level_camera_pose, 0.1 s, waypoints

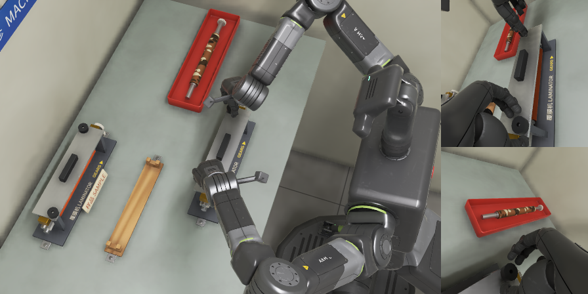R 44 1332 946, 1 100 0, -27 0 96, 35, tips 15 22 125, 24 72 126, 6 72 126, -9 40 66, -22 39 59. L 1 1332 688, 0 100 0, 27 0 -96, 35, tips 15 -22 124, 24 -71 125, 6 -72 126, -10 -40 66, -22 -39 59. Base. Camera 1456, 1 85 52, 100 -1 0
R511833487501600500473500596035t500500500i500500500m500500500r500500500l500500500 L500833422500600500527500404035t500500500i500500500m500500500r500500500l500500500 B500500500

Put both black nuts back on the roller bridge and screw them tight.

R511833487501600500451500587035 L500833422500600500549500413035r500499499l500500499
